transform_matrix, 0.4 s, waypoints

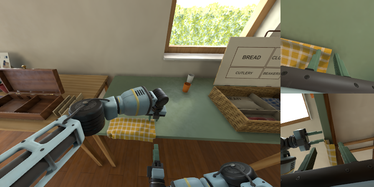R 396 -67 -8, 100 -1 0, 0 -1 -100, 60. L 564 -61 29, 10 5 -99, 1 -100 -5, 35. Base. Head 3 39. Camera 192 4 540, 78 4 -63, 5 -100 0
right matrix: -0.014 -0.001 1.000 0.396 -1.000 -0.006 -0.014 -0.067 0.006 -1.000 -0.001 -0.008; gripper: 0.060
left matrix: 0.994 0.010 0.105 0.564 0.004 -0.999 0.053 -0.061 0.105 -0.052 -0.993 0.029; gripper: 0.035
base: 0.000 0.000 0.000
head: 0.050 0.680

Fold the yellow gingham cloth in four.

right matrix: -0.014 -0.001 1.000 0.397 -1.000 -0.006 -0.014 -0.067 0.006 -1.000 -0.001 -0.008
left matrix: 0.994 0.010 0.104 0.565 0.004 -0.999 0.052 -0.060 0.105 -0.052 -0.993 0.012
